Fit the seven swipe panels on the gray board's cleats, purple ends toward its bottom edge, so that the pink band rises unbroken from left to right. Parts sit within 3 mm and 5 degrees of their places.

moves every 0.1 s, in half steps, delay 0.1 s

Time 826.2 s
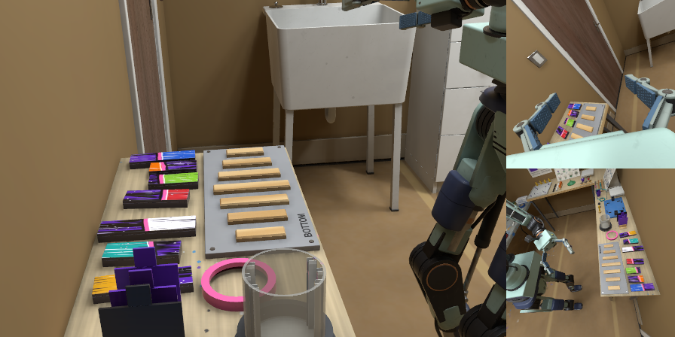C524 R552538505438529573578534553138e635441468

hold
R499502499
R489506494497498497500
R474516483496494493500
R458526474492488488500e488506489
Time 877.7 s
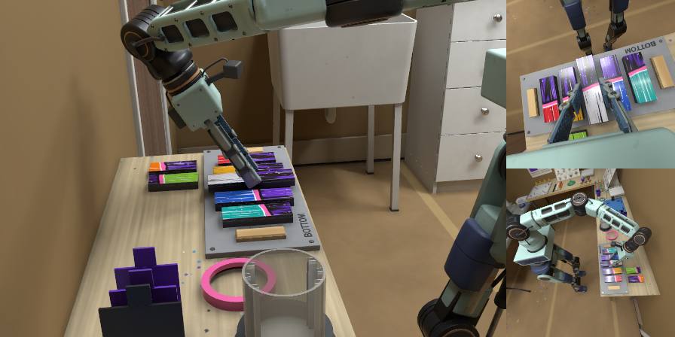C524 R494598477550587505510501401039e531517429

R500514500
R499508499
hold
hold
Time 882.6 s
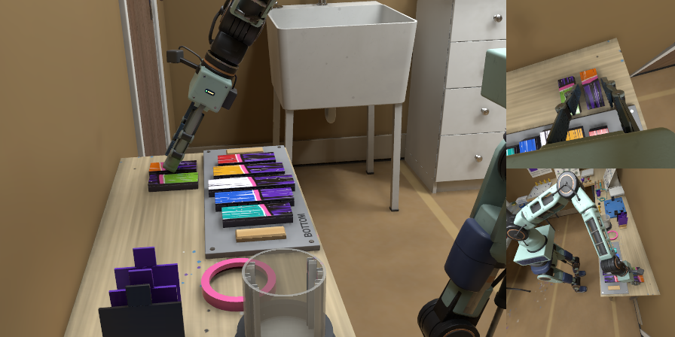C524 R458601504449586496493500600050e530489444

hold
R500500500
hold
R500500500500500500460
R500500500500500500460
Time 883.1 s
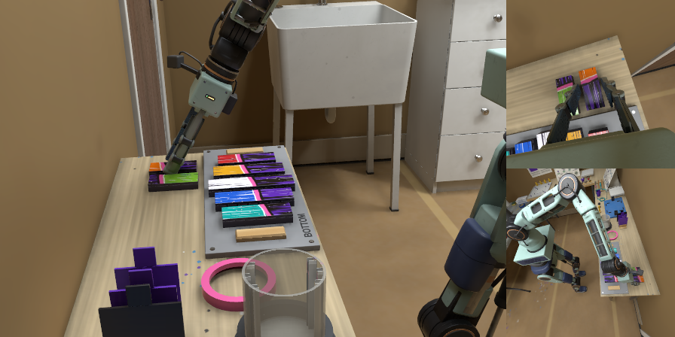C524 R458602504449586496493500600050e530491445

R500500500500500500460
R500502500500500500460
hold
hold
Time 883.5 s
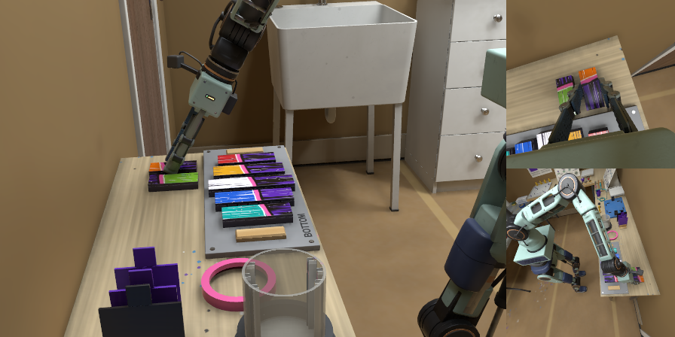C524 R458602504449586496493500600039e530491445

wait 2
R500486500
R503468500
R512450505
R528446513
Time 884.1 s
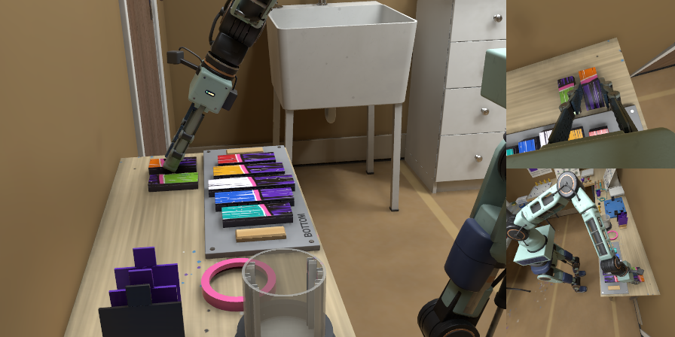C524 R459599504449586496493500600039e530489444

R564460526e512464505
R598478541499498499500e509470513
R615492545e506476527
R609502544499498501500e501484534
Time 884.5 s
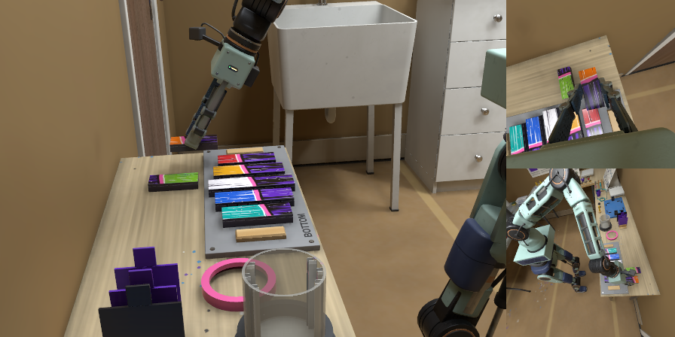C524 R472590509449586496493500600039e533480445

R587514535
R561520526
R533514513
hold
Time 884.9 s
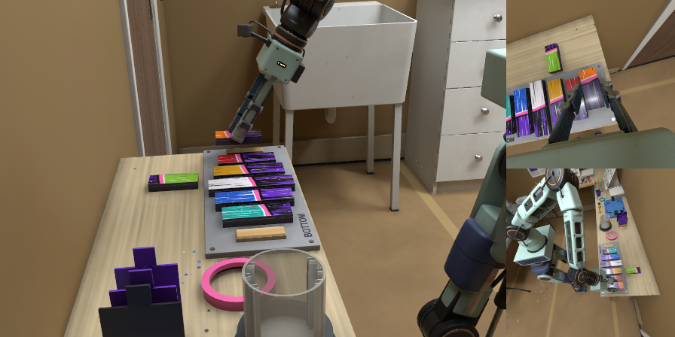C524 R491592518448585495492500600039e533479452

hold
hold
R498510504500498500500
R500518506
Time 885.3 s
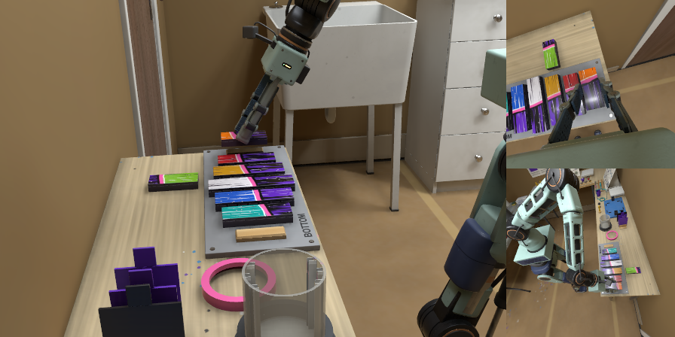C524 R493593518449586495492500600039e533479452

R501520504500498500500
R501518501
R500518500
R500516500
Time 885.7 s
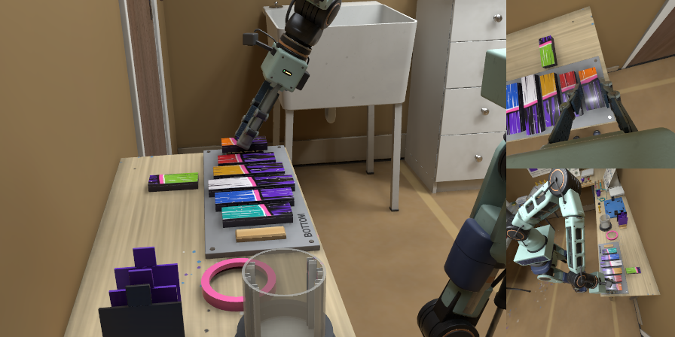C524 R493597519449586495490501600039e531482454

R500514500
R500514500
hold
R500506500
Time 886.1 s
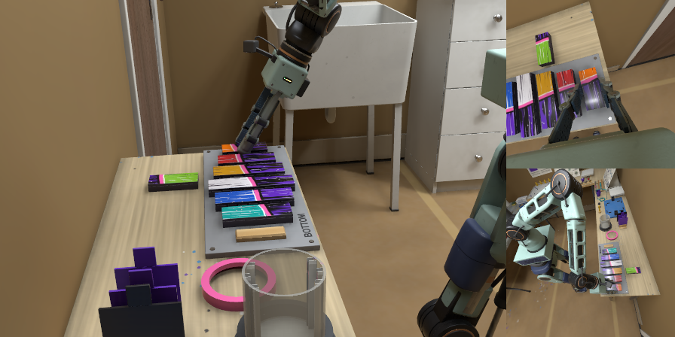C524 R493600519449586495490500600039e530484455

hold
hold
R500506500499500499510
R500506500499500499504
hold
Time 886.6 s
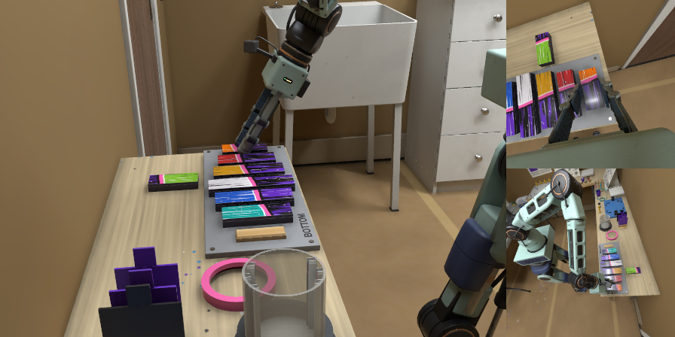C524 R493600519449586495490500600042e530485455

hold
hold
hold
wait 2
R500486500
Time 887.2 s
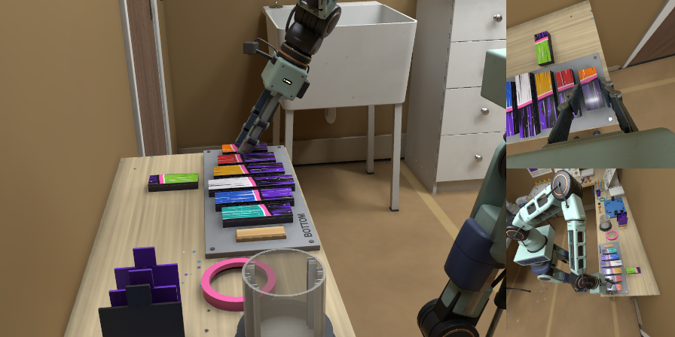C524 R493601519449586494490501600043e530485455

R499470499
R495456497e511472482
R487452488
R460460464501502499500
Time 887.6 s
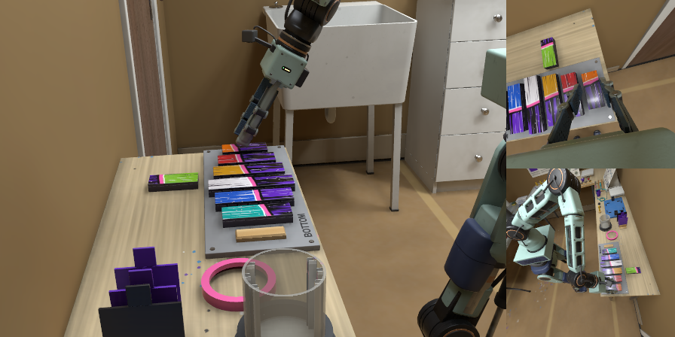C524 R492594518449586495491501600043e532481454

R433474440
R415486426
R412496423500502497500e512504444
R414502424e509512447
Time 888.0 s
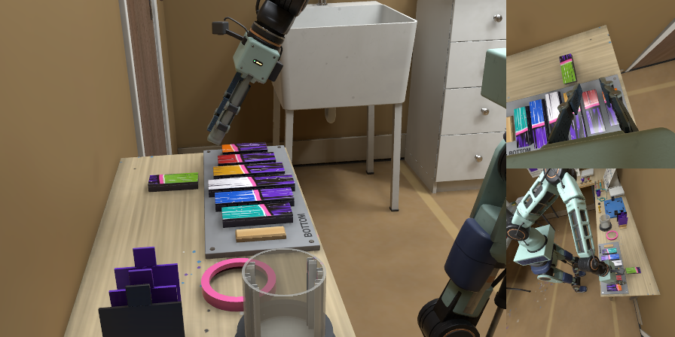C524 R477588505450586496492500600043e536476443

R420508429500502500500
R437512444
R458516462501502501500
R480512480
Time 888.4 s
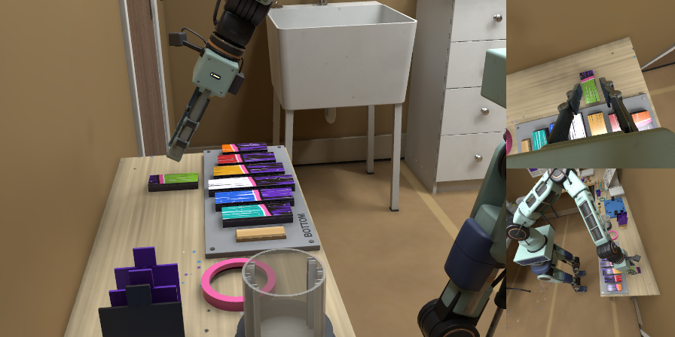C524 R462590491451587496493500600043e537479435

R495504494500500500500
hold
hold
R500512500500498500511
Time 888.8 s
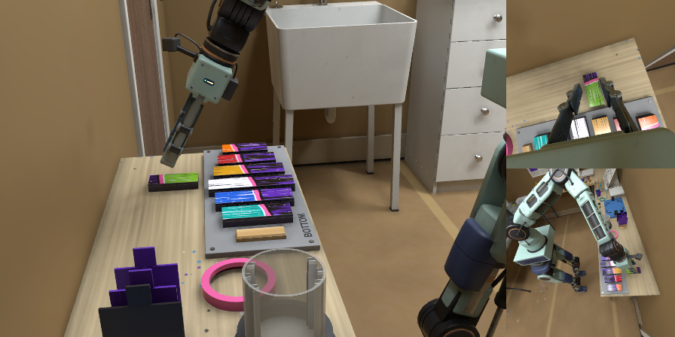C524 R460591489451587497493500600043e536480433

R500528500
R500534500
R501534499
R501532499
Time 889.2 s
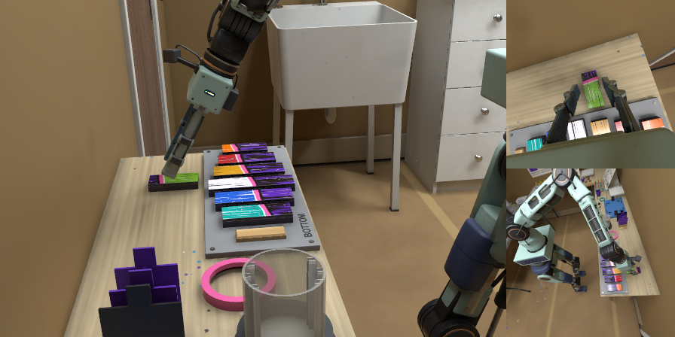C524 R460597489451587496492500600054e535484434

R501532501
R501520501
R500506500
R500500500
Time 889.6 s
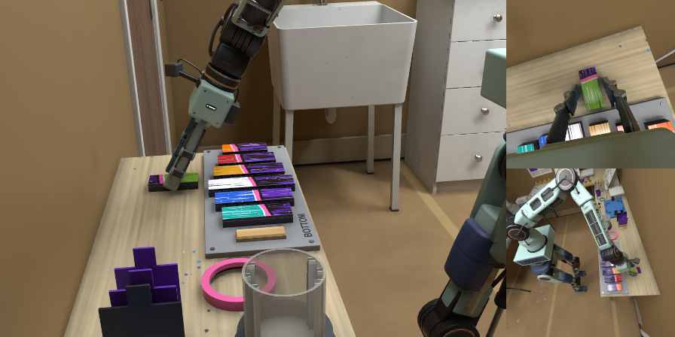C524 R460602489451587496493500600054e533487435

hold
R500500500500500500460
R500500500500500500460
R500500500500500500460
R500500500500500500460
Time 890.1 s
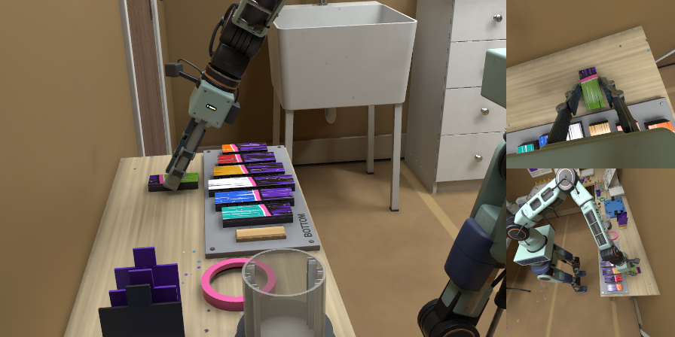C524 R460602489451587496493500600043e533488435

R500500500500500500460
hold
hold
hold
R500486500e503496495
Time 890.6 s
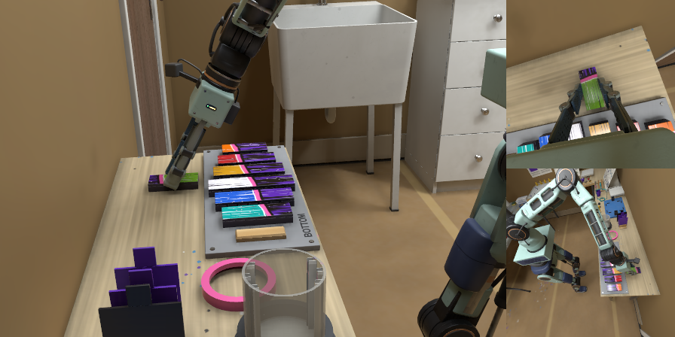C524 R460602489451587496493500600039e533488435

R500470500
R507458499496508498500
R516454497491518492500
R529454485483538483500
